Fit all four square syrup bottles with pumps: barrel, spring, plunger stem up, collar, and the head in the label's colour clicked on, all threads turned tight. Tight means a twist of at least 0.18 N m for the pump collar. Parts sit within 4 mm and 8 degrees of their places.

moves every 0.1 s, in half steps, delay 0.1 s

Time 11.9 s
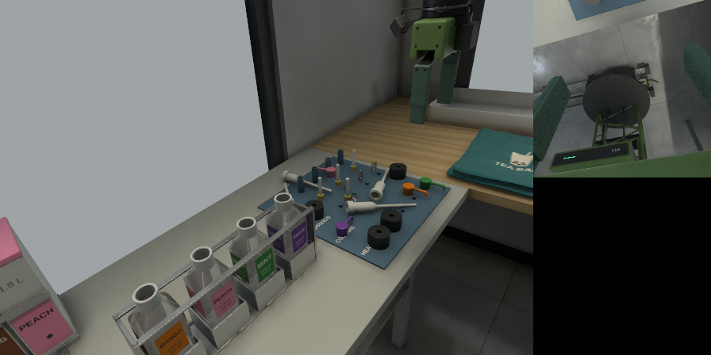C529 R564551385500600500570500571104e607428296

hold
B500500495
B500500481
B500500464
B500500448
B500500439
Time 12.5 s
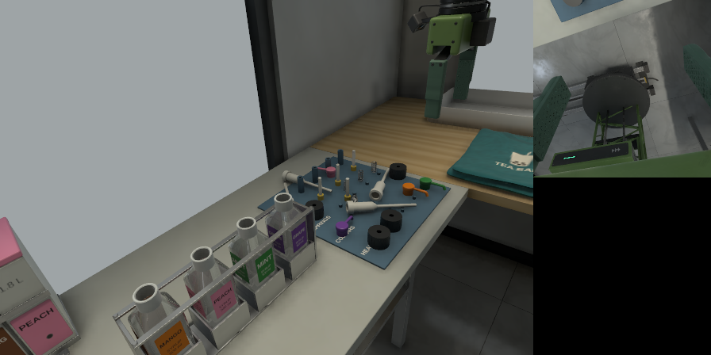C529 R576551390500600500575500566104e611428298

B500500435
B500500438
B500500446
B500500460
B500500478
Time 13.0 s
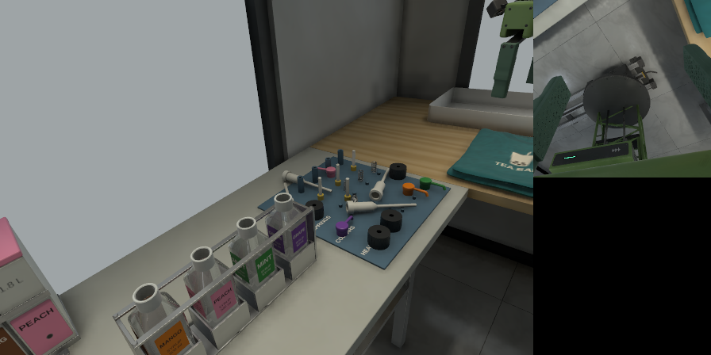C529 R613551402500600500588500548104e627428304

hold
hold
hold
hold
hold
R475500508500508500460
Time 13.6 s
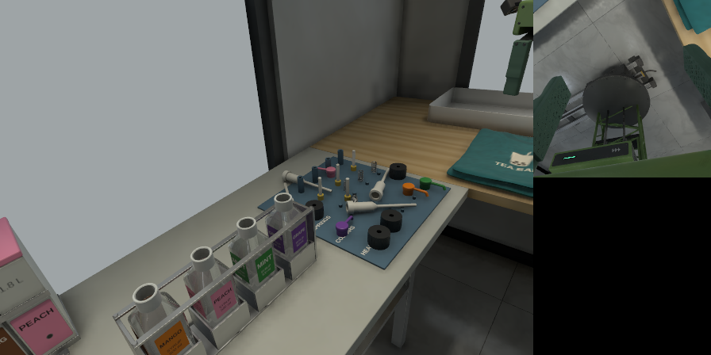C529 R617551402500600500589500546104e630428304

R450502516499518502460
R424516523498526501460
R410532528498532501461
R399548531498538501500
R401556530498540501500
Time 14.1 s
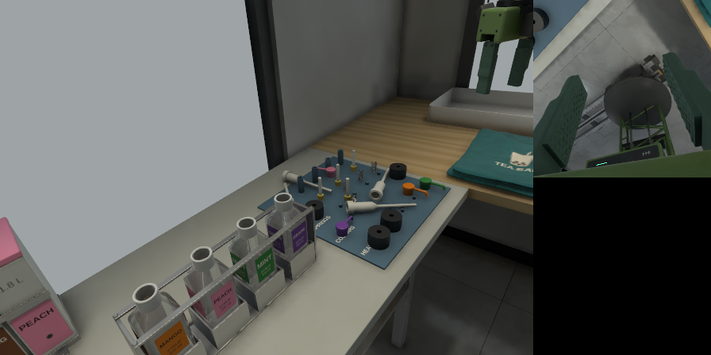C529 R602554407499600499596501530061e624431311

R406562529498538501500
R408568530496538501500
R410572528495540503500
R410574528498540501500
R413576525498538501500
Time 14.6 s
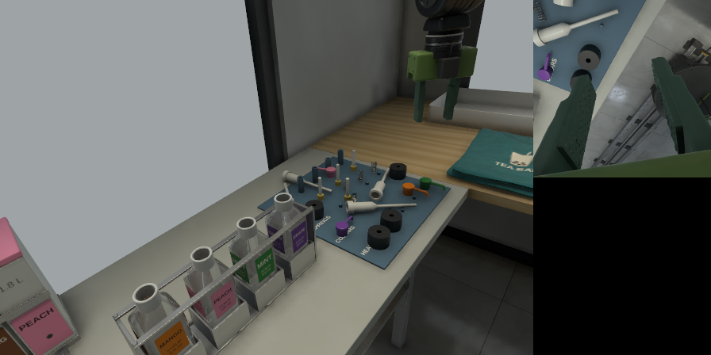C529 R577571414498600496600502493051e609442327

R415576525496538501500
R423576525496538499500
R428570523498534499500
R446554515498526499500
R464538511498516499500
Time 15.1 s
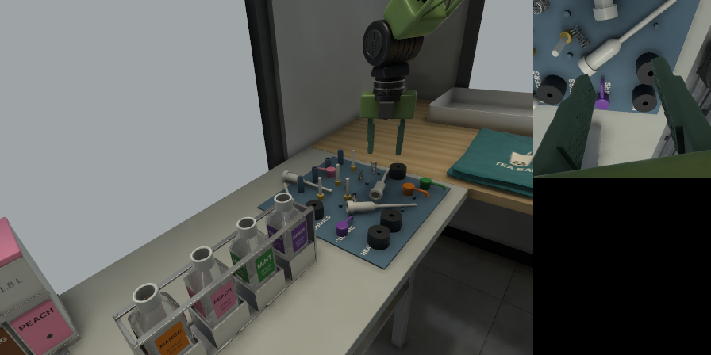C529 R555591421497600494591500460051e594456342

R482518506500508500500
hold
hold
hold
R512526509
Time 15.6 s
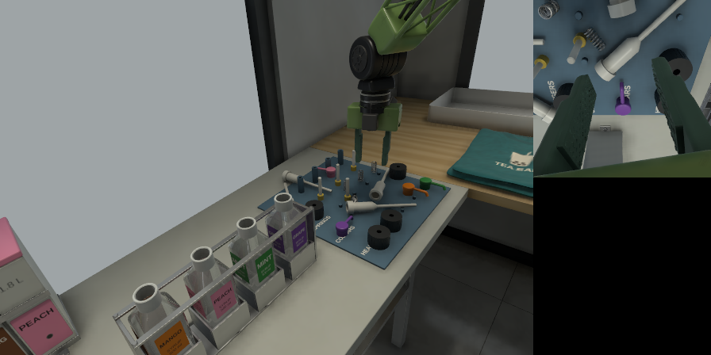C529 R550596422497600493588500452051e590460345

R524554519
R525584523
R519596515502500501500
R510592509
R505578503
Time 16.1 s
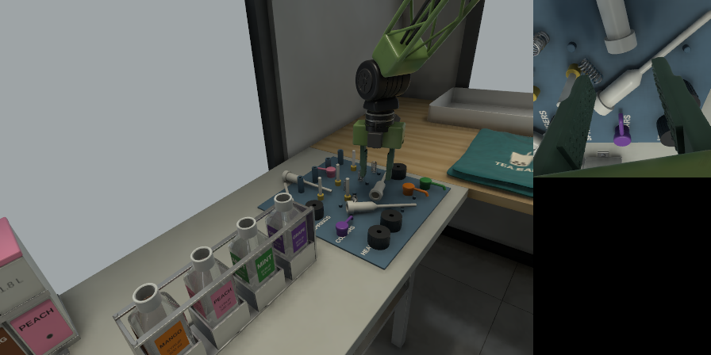C529 R554612426496600494588500453051e590468354

R502560501
R500546500
R500526500
hold
hold
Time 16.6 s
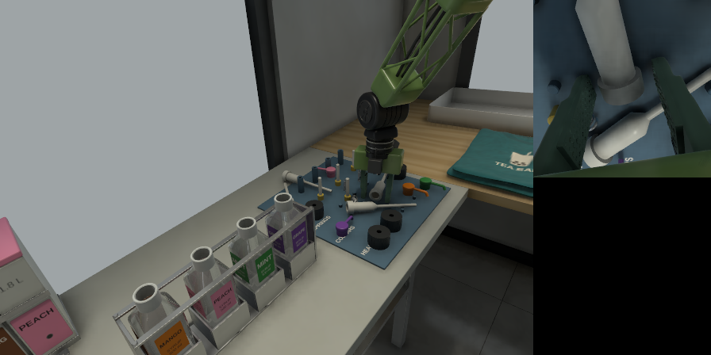C529 R555627427496600494588500452051e587476361

R500500500500502500477
hold
hold
hold
hold
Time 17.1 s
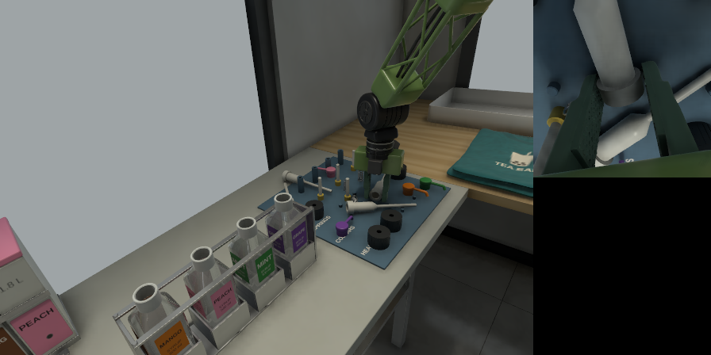C529 R555627427496600494588500452032e587476361

hold
R500500500500500500494
hold
hold
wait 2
R498470499
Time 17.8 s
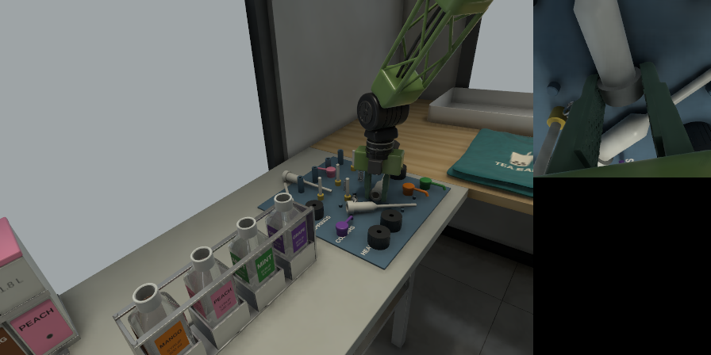C529 R555627427496600494588500452031e587476361

R497440497498502501500
R484412483486512513500
R469402469473526526500
R450396454465534538500
R436396444464536544500
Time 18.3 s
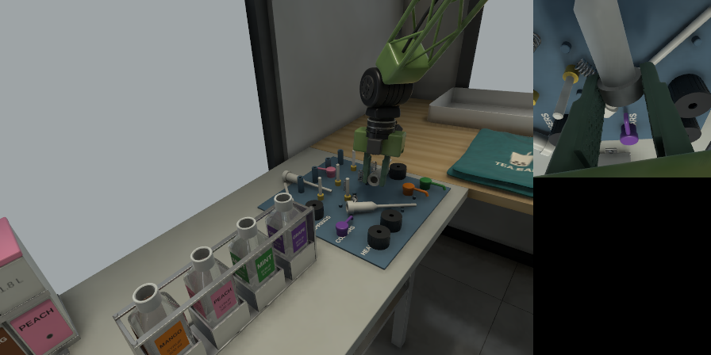C529 R552611423487598486582503444031e592468355

R425400439465536549500
R424400437465538549500
R423402439468540550500
R423406440472538551500
R425410445477538550500
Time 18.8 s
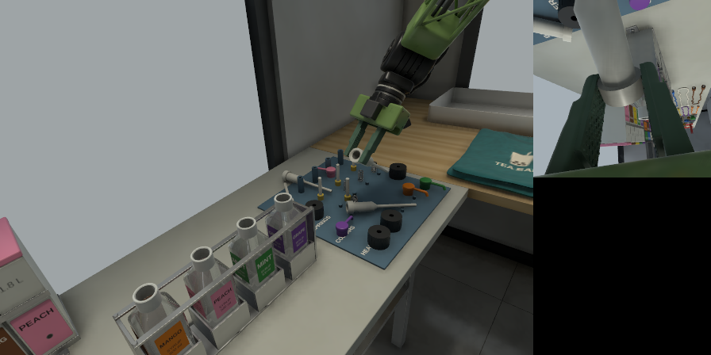C529 R533584407442576470555510417031e599457346

R431414449480538546500
R434420452484538543500
R437424455487540542500
R441430458488540538500
R446432461491538535500
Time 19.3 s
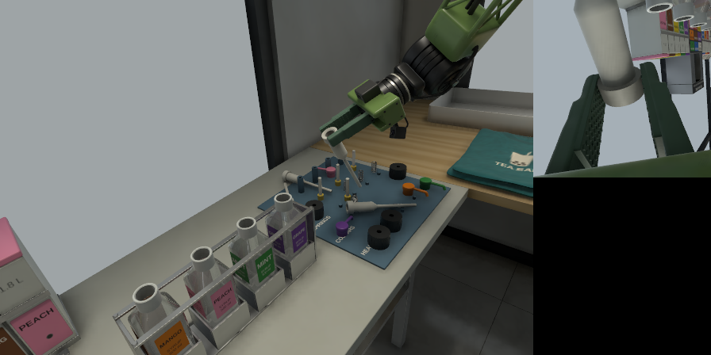C529 R515562394410541487519510402031e600447333

R449434464495538534500
R451438465496538532500
R455440466497538528500
R457444468497540526500
R462450471498538524500
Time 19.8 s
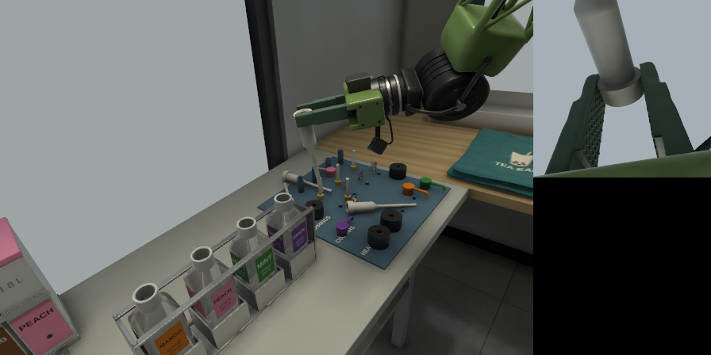C529 R501545384403513519482505402031e595439317

R469458477499532518500
R481470485501522513500
R492484492500510506500
hold
hold
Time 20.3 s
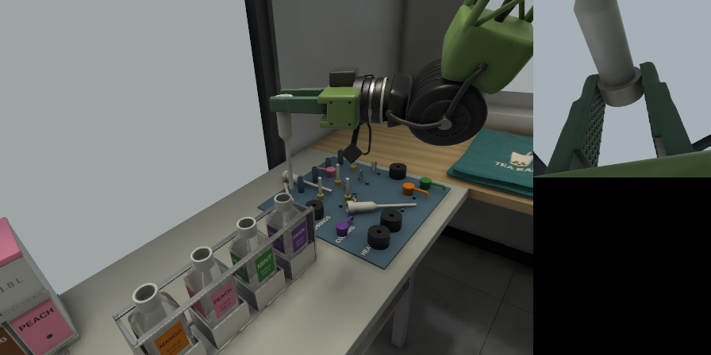C529 R495535378409500542458500409031e588436305

R498502499500500500500
hold
hold
R484510504
R471524509
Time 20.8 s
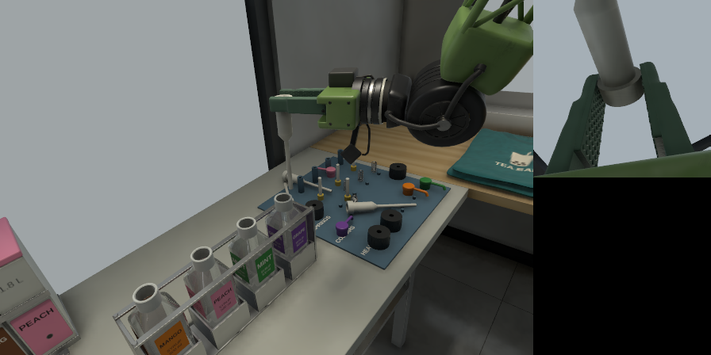C529 R494535378409499542458500409031e588436305

R475538508
R493546502
R500564500
R499584502498500499500
R499592502
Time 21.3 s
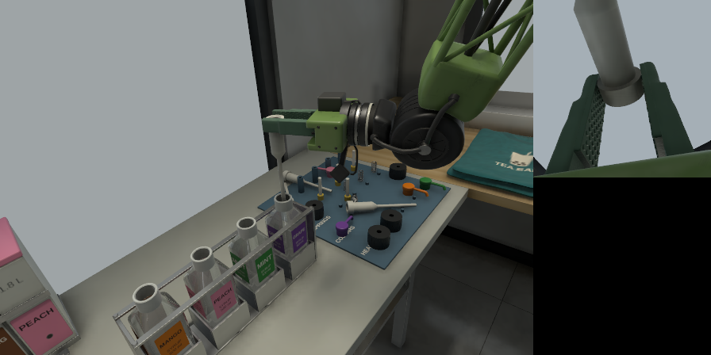C529 R490546379409500542458500409031e580443313

R500592500
R500582500
R500568500
R500560500
R500556500
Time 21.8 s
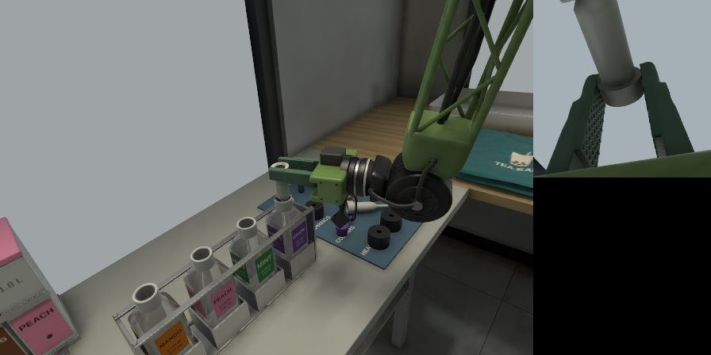C529 R490568379409500542458499409031e568457328

R500550500
R500538500
R500522500
hold
hold
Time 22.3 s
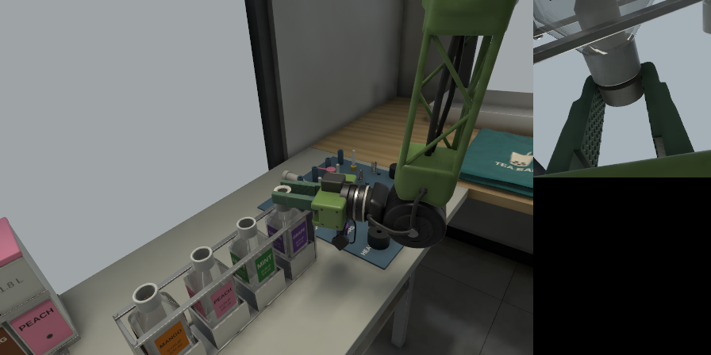C529 R490580379409500542458499409031e562466336

R500500500
R500500500500500500514
hold
hold
hold
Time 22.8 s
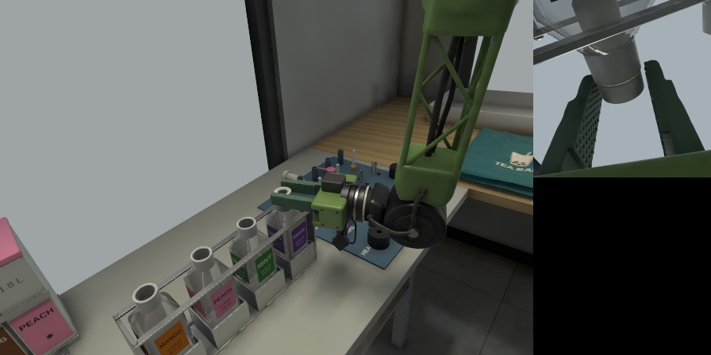C529 R490580379409500542458499409044e562466336

hold
hold
R500474500
R499452502499498502500
R498450514490484508500
R495472536478468513505
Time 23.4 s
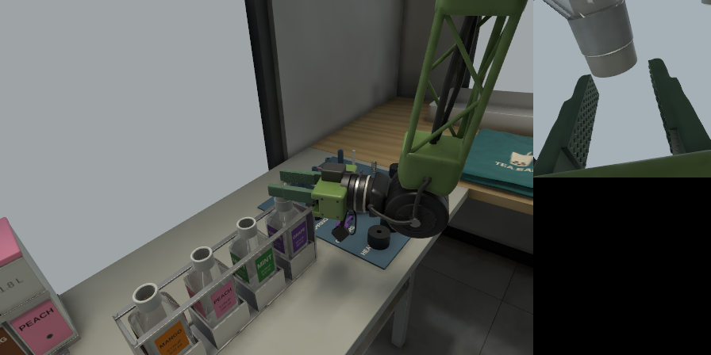C529 R490573379408499540460498408045e564462333

R496490548472456513500
R496502548468450510500
R497514553466446504500
R500518556466444497500
R503524561466444489500
